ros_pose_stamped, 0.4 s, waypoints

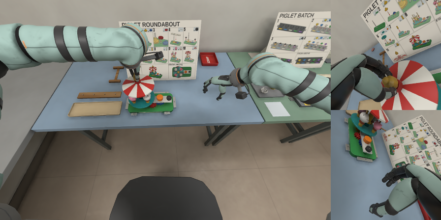R 513 -196 122, 0 0 -100, 70 71 0, 51, tips 13 8 105, 20 71 105, 5 71 106. L 544 129 190, 0 -1 -100, -86 -50 1, 19, tips 11 -23 104, 20 -55 105, 5 -54 105. Base. Head 1 46. Camera 169 3 519, 55 1 -84, 2 -100 0
right_pose: {position: {x: 0.5130, y: -0.1958, z: 0.1222}, orientation: {x: -0.379, y: -0.926, z: 0.002, w: 0.001}}
right_gripper: {position: 0.0505}
right_thumb: {thumb_x: 0.0129, thumb_y: 0.0079, thumb_z: 0.1046}
right_index: {index_x: 0.0203, index_y: 0.0707, index_z: 0.1053}
right_middle: {middle_x: 0.0054, middle_y: 0.0712, middle_z: 0.1057}
left_pose: {position: {x: 0.5435, y: 0.1292, z: 0.1901}, orientation: {x: 0.867, y: -0.499, z: 0.001, w: 0.004}}
left_gripper: {position: 0.0195}
left_thumb: {thumb_x: 0.0109, thumb_y: -0.0229, thumb_z: 0.1039}
left_index: {index_x: 0.0203, index_y: -0.0554, index_z: 0.1047}
left_middle: {middle_x: 0.0055, middle_y: -0.0545, middle_z: 0.1048}
base: {forward: 0.0000, left: 0.0000, turn_left: 0.000}
head: {pan: 0.017, tilt: 0.803}

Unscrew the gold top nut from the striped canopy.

right_pose: {position: {x: 0.5134, y: -0.1971, z: 0.1217}, orientation: {x: -0.379, y: -0.925, z: -0.001, w: 0.002}}
right_gripper: {position: 0.0512}
right_thumb: {thumb_x: 0.0123, thumb_y: 0.0076, thumb_z: 0.1046}
right_index: {index_x: 0.0203, index_y: 0.0703, index_z: 0.1053}
right_middle: {middle_x: 0.0053, middle_y: 0.0714, middle_z: 0.1057}
left_pose: {position: {x: 0.5443, y: 0.1275, z: 0.1911}, orientation: {x: 0.702, y: -0.712, z: -0.001, w: 0.005}}
left_gripper: {position: 0.0227}
left_thumb: {thumb_x: 0.0106, thumb_y: -0.0205, thumb_z: 0.1042}
left_index: {index_x: 0.0203, index_y: -0.0575, index_z: 0.1050}
left_middle: {middle_x: 0.0054, middle_y: -0.0556, middle_z: 0.1049}
base: {forward: 0.0002, left: 0.0006, turn_left: 0.000}
